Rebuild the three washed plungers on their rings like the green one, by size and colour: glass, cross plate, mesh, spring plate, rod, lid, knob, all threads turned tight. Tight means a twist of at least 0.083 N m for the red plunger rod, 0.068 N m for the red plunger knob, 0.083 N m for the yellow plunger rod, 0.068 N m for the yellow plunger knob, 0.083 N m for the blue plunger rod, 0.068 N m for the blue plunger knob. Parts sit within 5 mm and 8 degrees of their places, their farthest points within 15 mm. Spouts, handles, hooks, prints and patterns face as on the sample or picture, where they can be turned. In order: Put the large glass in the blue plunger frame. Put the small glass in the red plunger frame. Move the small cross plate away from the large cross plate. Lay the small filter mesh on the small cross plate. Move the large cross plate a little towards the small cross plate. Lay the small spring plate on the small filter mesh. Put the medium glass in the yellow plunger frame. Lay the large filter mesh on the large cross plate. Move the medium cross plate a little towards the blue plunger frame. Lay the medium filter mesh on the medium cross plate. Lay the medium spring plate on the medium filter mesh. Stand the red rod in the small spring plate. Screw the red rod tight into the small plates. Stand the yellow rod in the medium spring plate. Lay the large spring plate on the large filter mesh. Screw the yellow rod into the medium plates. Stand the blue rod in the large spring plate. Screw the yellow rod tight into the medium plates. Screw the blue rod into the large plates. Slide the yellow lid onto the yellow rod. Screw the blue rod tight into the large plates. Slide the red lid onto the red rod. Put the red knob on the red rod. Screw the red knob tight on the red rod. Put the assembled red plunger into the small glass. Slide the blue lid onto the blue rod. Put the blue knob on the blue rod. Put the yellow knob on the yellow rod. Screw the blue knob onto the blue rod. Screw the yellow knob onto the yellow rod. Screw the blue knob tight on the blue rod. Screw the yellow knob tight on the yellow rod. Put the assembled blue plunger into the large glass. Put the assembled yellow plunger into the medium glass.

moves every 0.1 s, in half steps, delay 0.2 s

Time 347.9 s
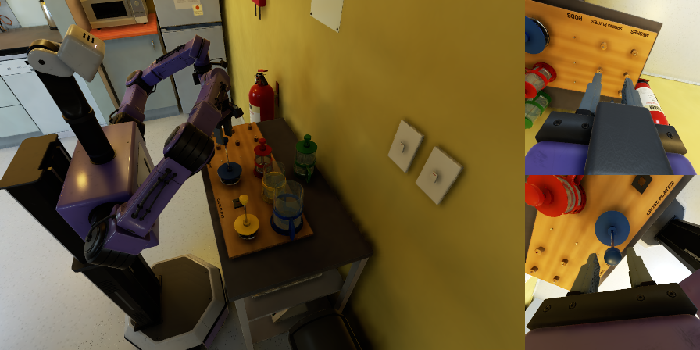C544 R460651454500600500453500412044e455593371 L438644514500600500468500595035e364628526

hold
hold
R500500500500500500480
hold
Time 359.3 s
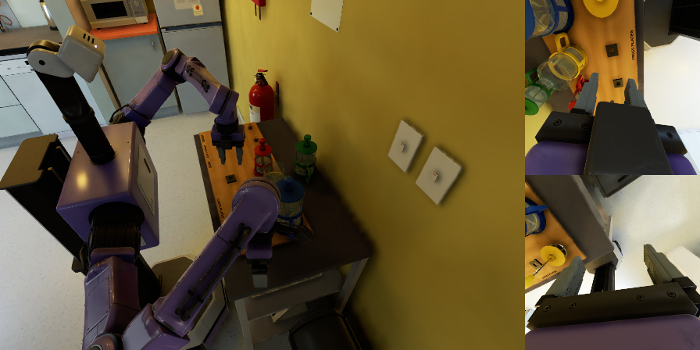C544 R494644327500600500498500400094e439622273 L471647415499600501400499504044e422594487

L540520373498456499500
L533524401498466499500
L525524430498476499500
L514516463
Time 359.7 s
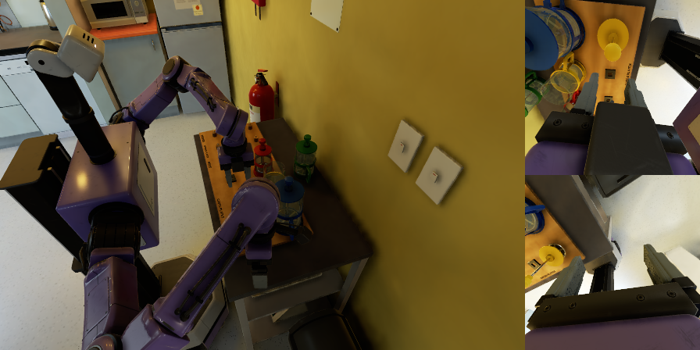C544 R494644327500600500499500400094e439622272 L477649394499600501402499479044e430592465

hold
L502502497
L500500500498498499500
hold
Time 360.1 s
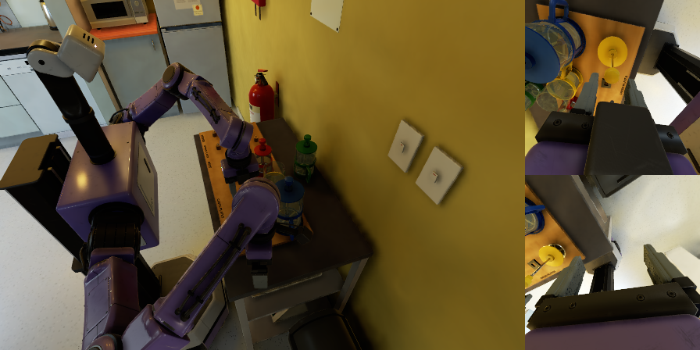C544 R494644327500600500499500400094e439622272 L480651387499600501404500471044e432594455

L500500500
hold
L500504500
L500512500
L500524500
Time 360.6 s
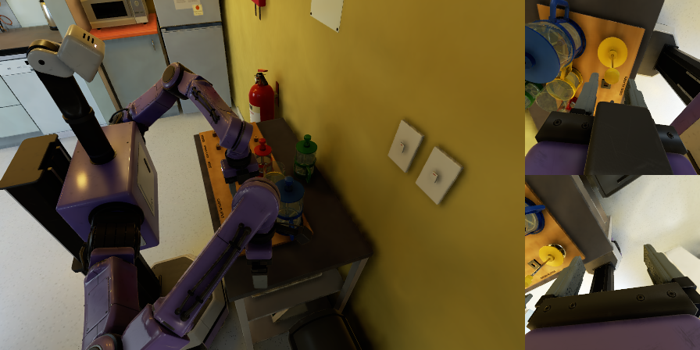C544 R494644327500600500499500400094e439622272 L480652387500600500405500470044e432594456

L500538500
L499542502
L499538502
L500526500
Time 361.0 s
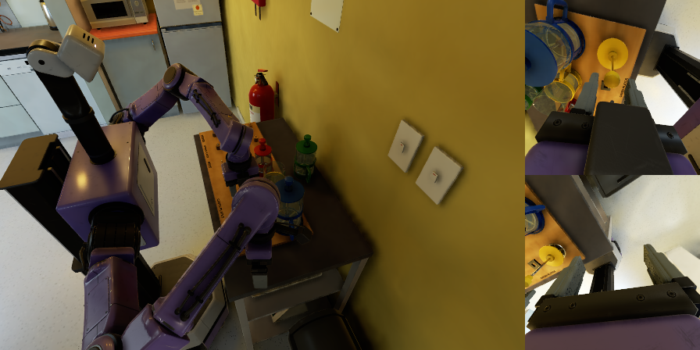C544 R494644327500600500499500400094e439622272 L480656387500600500405500470044e432594456

L500514500
hold
hold
hold
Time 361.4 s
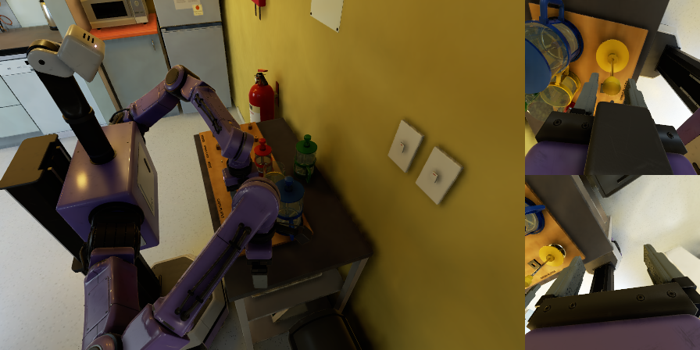C544 R494644327500600500499500400094e439622272 L480660387500600500405500470044e433596456

L499500502500500500480
hold
hold
L500500500500500500496
Le505508504
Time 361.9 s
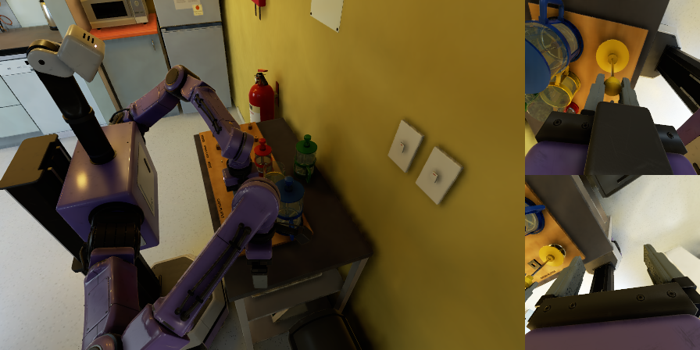C544 R494644327500600500499500400094e439622272 L480660387500600500405500470026e433596456

hold
hold
hold
hold
L500494500
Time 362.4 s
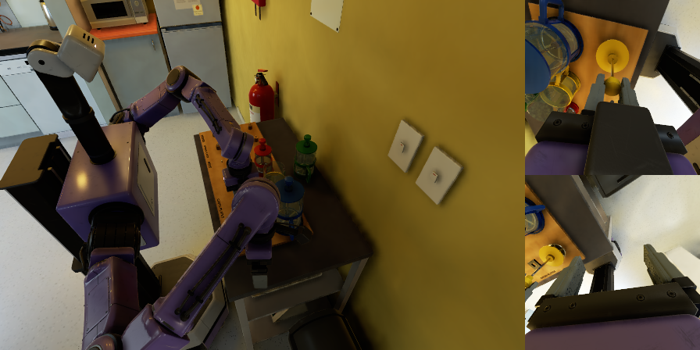C544 R494644327500600500499500400094e439622272 L480660387500600500405500470026e434597457

L500486500
L500478500
L500470503
L504454511
L509436520
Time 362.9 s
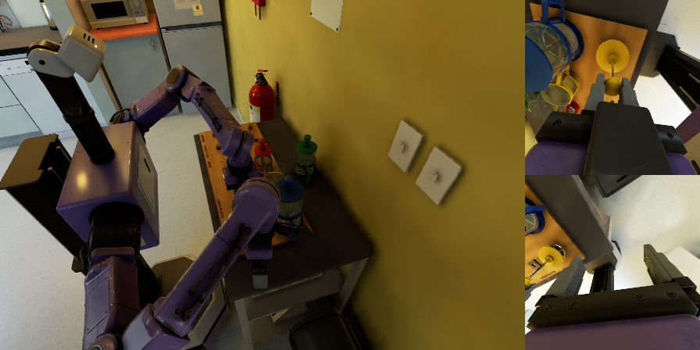C544 R494644327500600500499500400094e439622272 L480658387500600500405500470026e433596456

L520412539
L529398556
L538390571e483480522
L542390579
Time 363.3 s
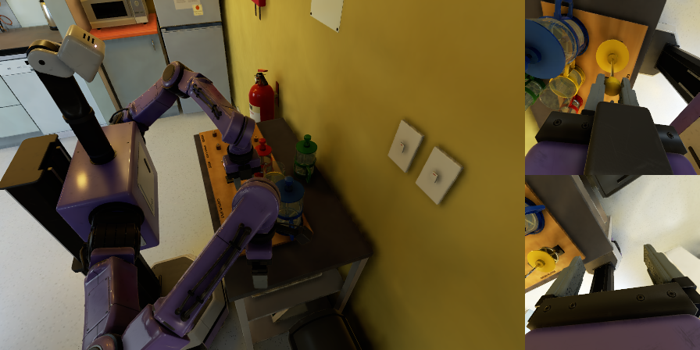C544 R494644327500600500499500400094e439622272 L482648391500600500405500470026e431593457

L544392583
L545394587
L548406594
L554422602
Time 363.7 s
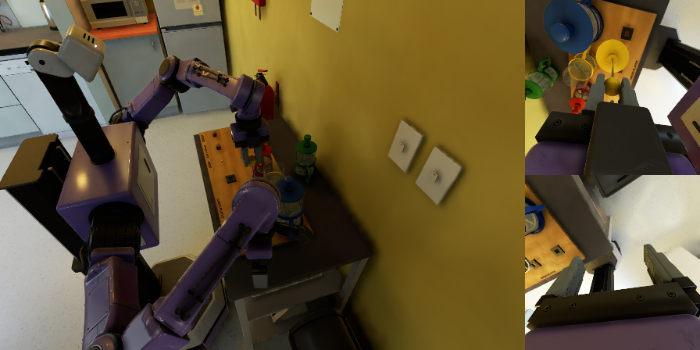C544 R494644327500600500499500400094e439622272 L488631403500600500405499470026e428590460

L556452609
L556478606
L544504586e514522527
L529516559
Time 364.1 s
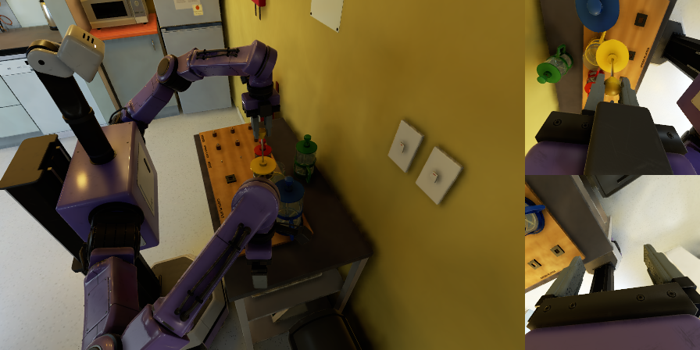C544 R494644327500600500499500400094e439622272 L496619419500600500404499470026e428589460

L516516531
hold
hold
hold
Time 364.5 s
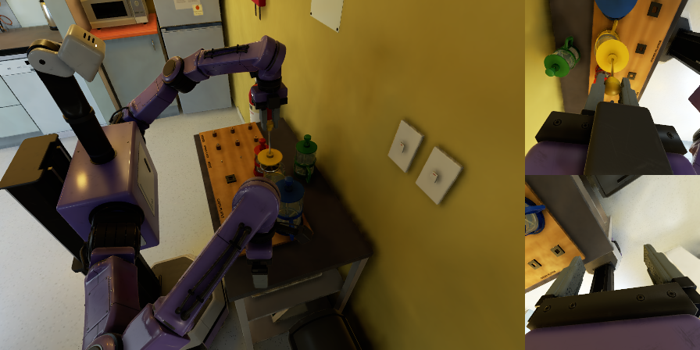C544 R494644327500600500499500400094e439622272 L501621429500600500405500470026e430592464

hold
L497500500501500496500
L494502501502500491500
L490506500504500485500
L484510500505500478500
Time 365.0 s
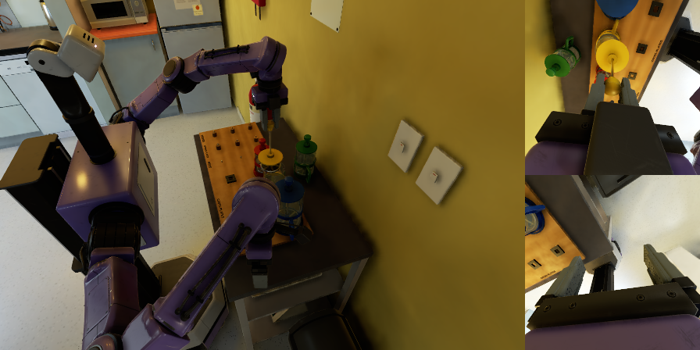C544 R494644327500600500499500400094e439622272 L501621429500600500405500470026e430593465

R499498502 L483512499507502472500
L483514499508502471500
L484510500507500475500
L489510501505500484500
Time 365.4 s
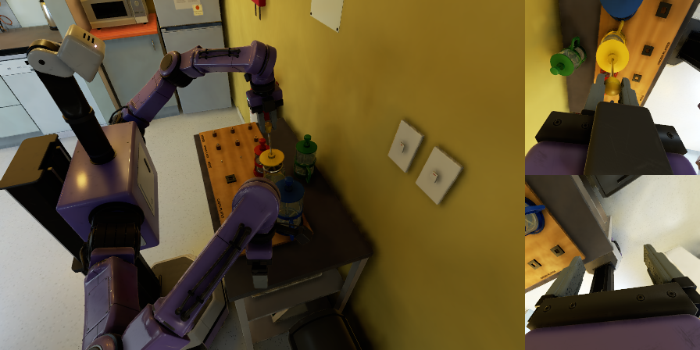C544 R494644327500600500499500400094e439622272 L500623429510599503405511470026e426590472

L493512499
L496518499e502508514
L493518499
L487512497
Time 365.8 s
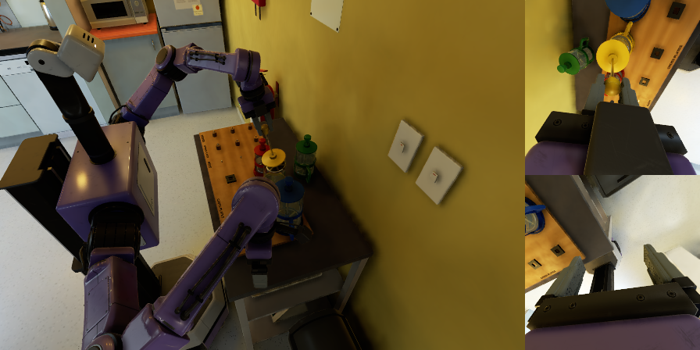C544 R494644327500600500499500400094e439621272 L498625429522597507407523471026e422588477

L485504496
L485500496
L490502497
L496508499
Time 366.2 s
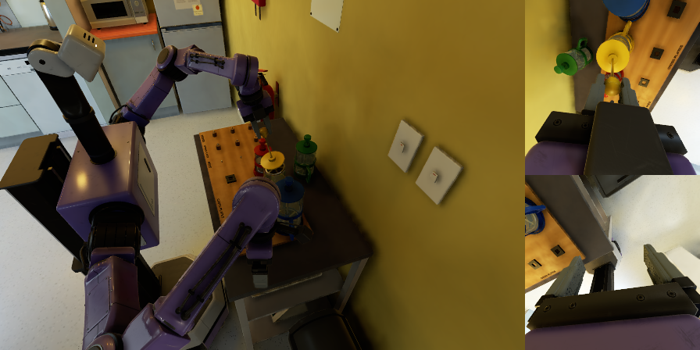C544 R494644327500600500499500400094e439621272 L496627429522597507407523471026e422589479

L504516501500500503500
L512520504497500508500
L525518507495500516500
L540520511493500525500
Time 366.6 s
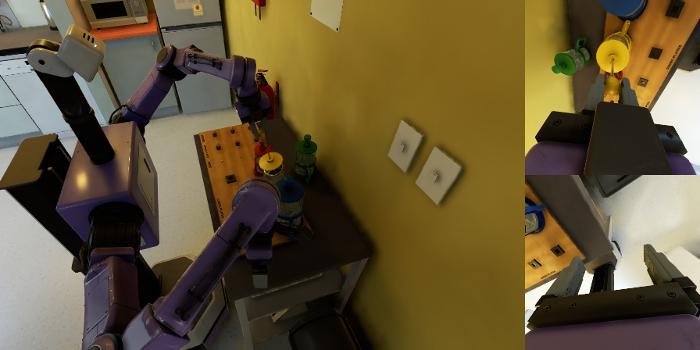C544 R494644327500600500499500400094e439621272 L495628428522597507407523471026e422589480

L550518514491500534500
L552516516491500534500
L538514510493500525500
hold
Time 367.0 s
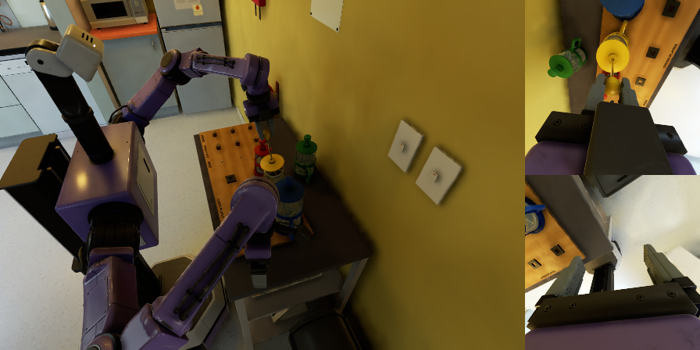C544 R494644327500600500499500400094e439621272 L500630430511599503405511471026e427592475

hold
hold
hold
hold
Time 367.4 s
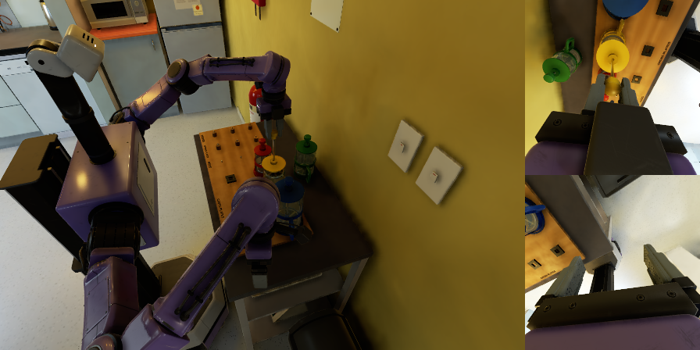C544 R494644327500600500499500400094e439621272 L504631431500600500404500470026e432596468

L502514501
L502524501
L502536501
L502544501
L504552501e508522519
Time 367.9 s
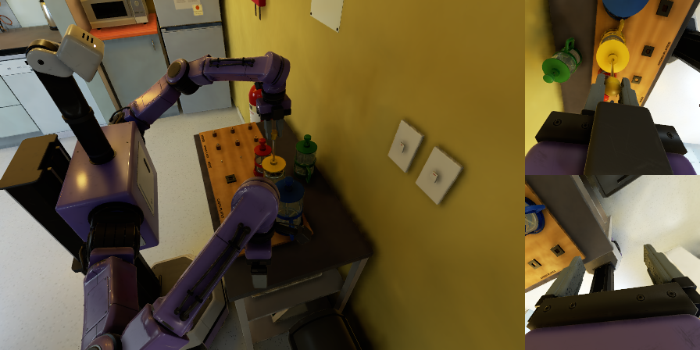C544 R494644327500600500499500400094e439621272 L504631431500600500404500470026e432596468

L506558499e509524520
L503562502
L502562504
L498562503
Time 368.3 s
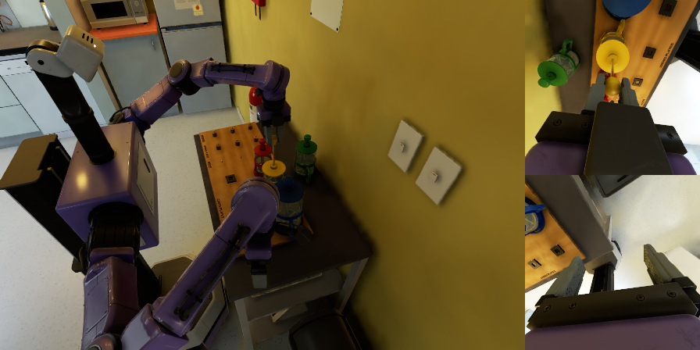C544 R494644327500600500499500400094e439622273 L504638431500600500404500471026e432598471

L497562500
L500560497
L504562495
L504560498
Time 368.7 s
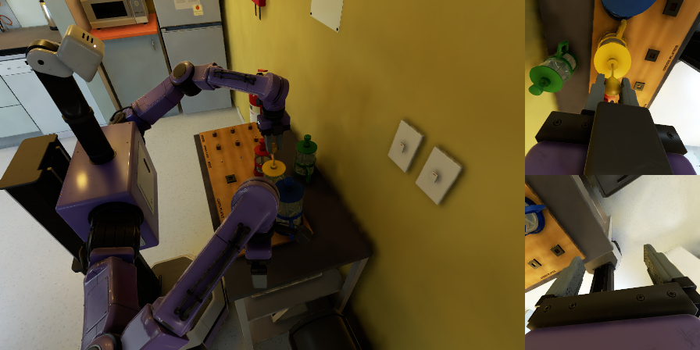C544 R494644327500600500499500400094e439621272 L504646431500600500404500470026e433601475

L504556501e510526513
L502548504
L500540503
L500528503
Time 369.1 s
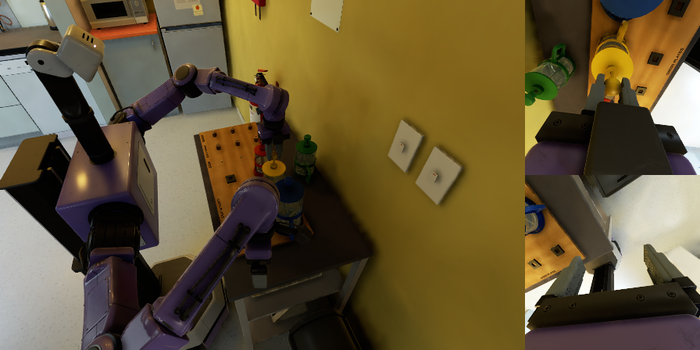C544 R494644327500600500499500400094e439621272 L505654431500600500404500471026e434603476

hold
L502512501
hold
hold
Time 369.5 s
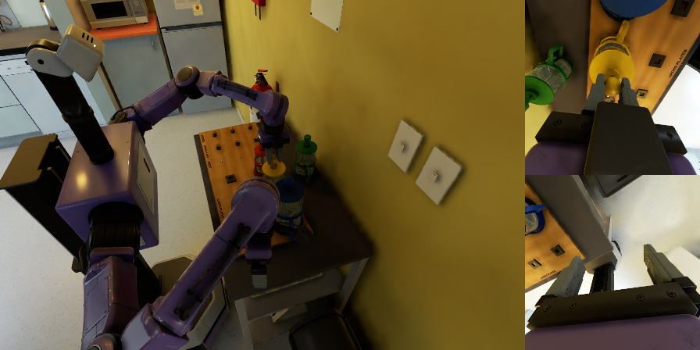C544 R494644327500600500499500400094e439621272 L504658431500600500404500471026e434605478

L502506501
L500502503
L500500503
L500500503500500500510
L500500500500500500509
L500500500
hold
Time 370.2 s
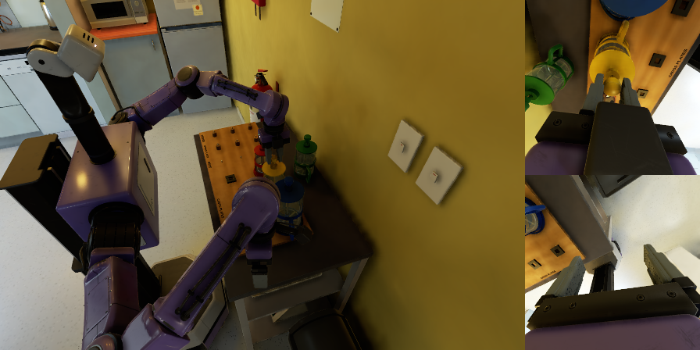C544 R494644327500600500499500400094e439621272 L505658432500600500404500471036e434605478

hold
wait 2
L500486500
L498468503
L482442516500494500500
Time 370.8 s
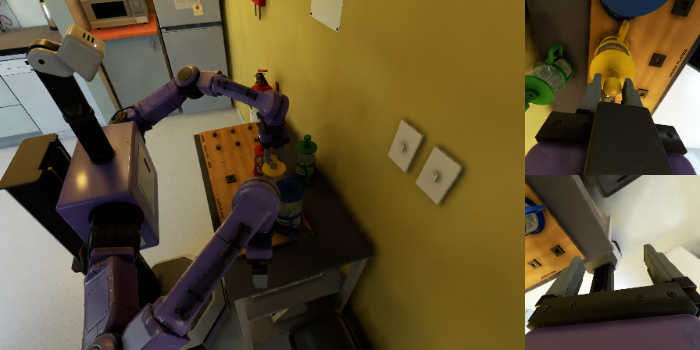C544 R494644327500600500499500400094e439621272 L505658432500600500404500471035e434605478

L463428534500488500540
L436436564500480500540e442456566
L413456587500472500540e425464594
L398478603502468501522e410474610
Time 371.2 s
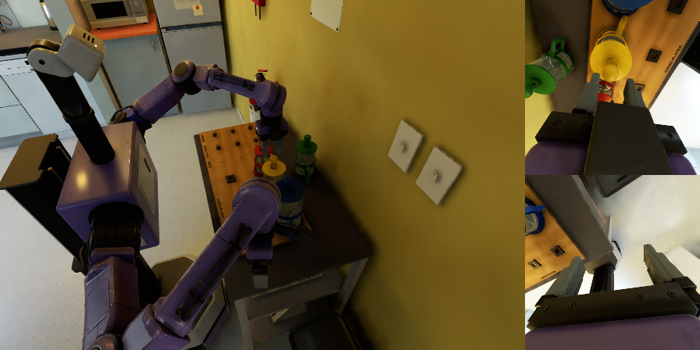C544 R494644327500600500499500400094e439621272 L502650434500600500406500467057e432601479

L393490609502466501500
L390496609500464503500
L391498608499464502500
L390498606499464502500e382508590
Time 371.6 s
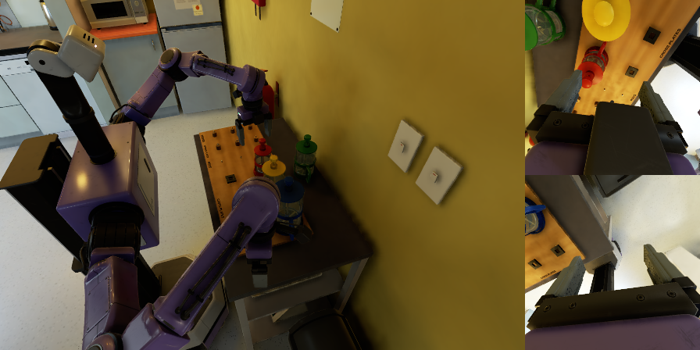C544 R494644328500600500499500400094e439622273 L486645450501600500412501452094e418596494

L390496606500466503500e380518583
L388496608500466503500e378530576
L391496608500466503500e377538568
L394498604500466503500e380548560
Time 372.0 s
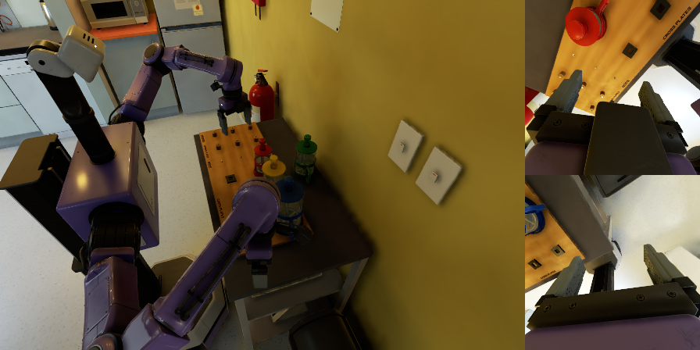C544 R494644327500600500499500400094e439622273 L469645466501600500423501436094e399596509

L399498598500468503500e389556549
L418500580502474501500
L441500558502480501500
L467500532
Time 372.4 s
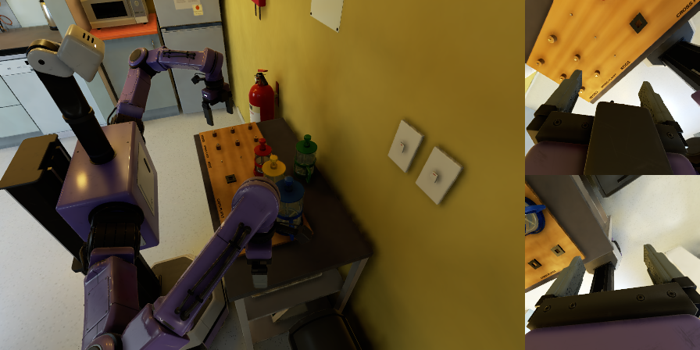C544 R494644327500600500499500400094e439621272 L452644482501600499436500423094e380603519

hold
hold
L499500502
hold
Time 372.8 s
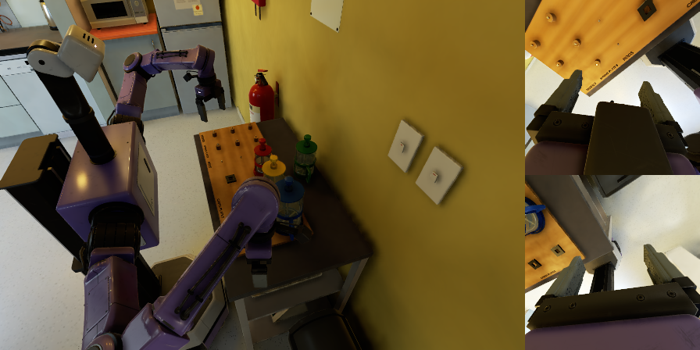C544 R494644327500600500499500400094e439622273 L446644487501600500442500419094e372609522

hold
hold
hold
hold
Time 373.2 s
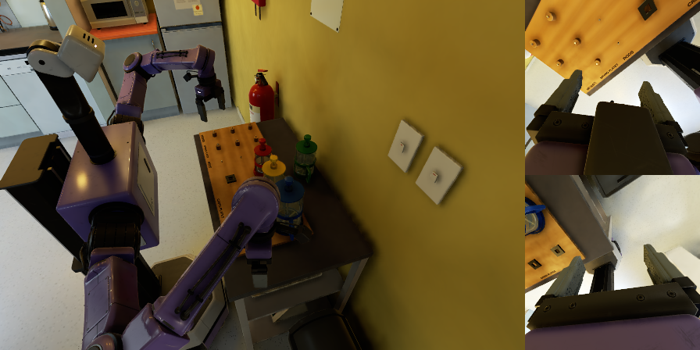C544 R494644327500600500499500400094e439622273 L446644488500600500442500419094e372609522

hold
hold
hold
hold
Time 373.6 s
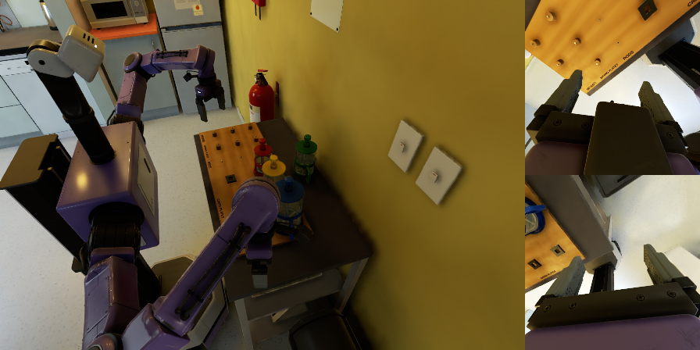C544 R494644327500600500499500400094e439622273 L446644488500600500442500419094e372609522

hold
hold
hold
hold
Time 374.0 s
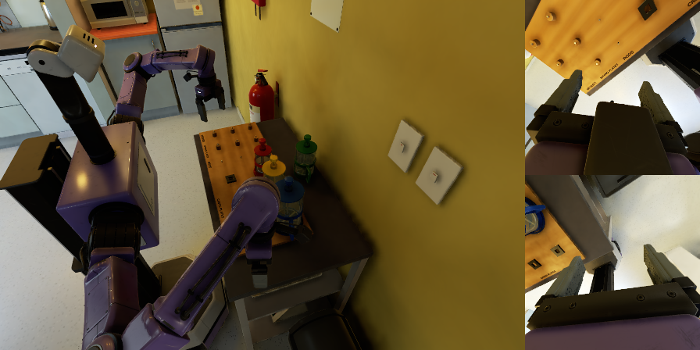C544 R494644327500600500499500400094e439622273 L446644488500600500442500419094e372609522

done
